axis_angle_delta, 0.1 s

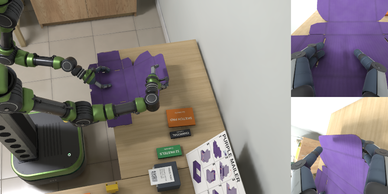R 772 -16 916, 51 64 -57, 29 -75 -59, 88, tips 0 -53 145, 12 52 147, -12 53 147. L 490 88 800, 91 3 -41, -1 -99 -10, 75, tips 0 46 146, 12 -46 147, -12 -46 147. Base. Camera 475 -935 2434, 11 46 -88, 98 -19 2

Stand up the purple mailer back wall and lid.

right position: -5.2 0.3 5.1; rotation: 0.00 -1.00 0.04 11.5; gripper: 8.7; thumb: 0.0 -0.1 0.0; index: 0.0 -0.1 0.0; middle: 0.0 -0.1 0.0
left position: 0.0 0.1 -0.7; rotation: 0.82 0.54 0.20 1.4; gripper: 7.8; thumb: 0.0 0.2 0.1; index: 0.0 0.0 0.0; middle: 0.0 0.1 0.1
base: 0.0 0.0 0.0
